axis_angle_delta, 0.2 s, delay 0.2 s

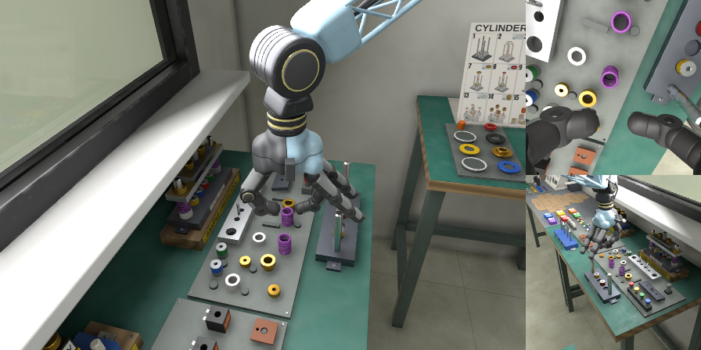R 795 77 121, 2 1 -100, -90 -44 -2, 26, tips 0 -26 158, 30 124 158, 0 23 161, -30 121 160. Camera 610 511 561, 37 -71 -60, -90 -42 -7

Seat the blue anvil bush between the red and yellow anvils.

position: 8.3 5.9 -3.8; rotation: 0.01 -0.01 -1.00 14.4; gripper: 2.6; thumb: 0.0 -0.1 0.0; index: 0.0 0.1 0.0; middle: 0.0 0.0 0.0; ring: 0.0 0.5 -0.4
